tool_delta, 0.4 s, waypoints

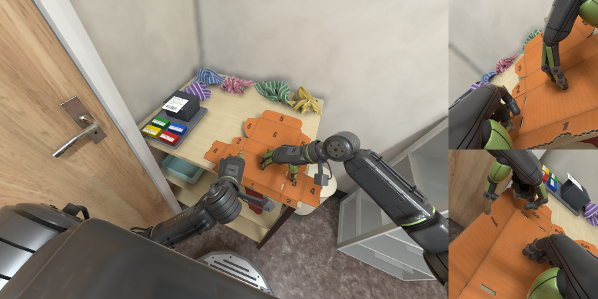R 187 519 315, -1 100 2, -88 -2 48, 92, tips 15 -7 124, 21 100 125, 4 100 125, -12 101 121, -28 99 105. L 43 514 307, 5 93 36, -19 36 -91, 30, tips 16 -16 107, 16 -77 108, 6 -44 74, -10 -40 66, -21 -39 59. Base. Camera 1335, 0 78 63, 100 0 0

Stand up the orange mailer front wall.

R503498516502502500503t503503501i500500500m499509500r500500500l500501499 L506469486516500500498t501498499i501500499m500500499r500500500l500500500 B500500500
